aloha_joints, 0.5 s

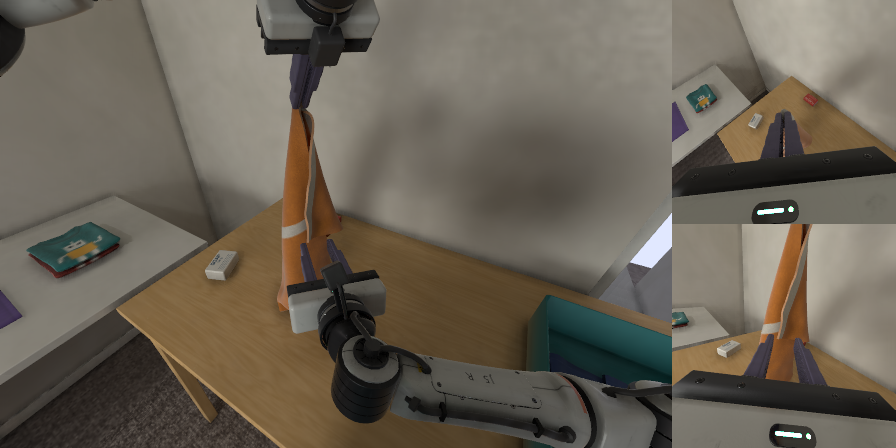R joints 60 9 -88 110 -15 -72 79, 517 148 1023, 87 47 -18, 47 -88 0, 38. L joints 127 19 -99 76 77 -102 85, 607 197 1261, 56 43 -71, 60 -80 0, 4. Torso joints 368. Base. Head 14 36. Camera 155 22 1354, 79 20 -58, 25 -97 0
[2.216, 0.333, -1.722, 1.323, 1.343, -1.778, 1.476, 0.03, 1.052, 0.161, -1.529, 1.921, -0.269, -1.253, 1.377, 0.30, 0.368, 0.000, 0.000, 0.000, 0.248, 0.621]

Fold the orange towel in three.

[2.216, 0.333, -1.722, 1.323, 1.342, -1.779, 1.477, 0.03, 1.063, 0.095, -1.504, 1.753, -0.256, -1.150, 1.382, 0.30, 0.368, 0.000, 0.000, 0.000, 0.247, 0.620]
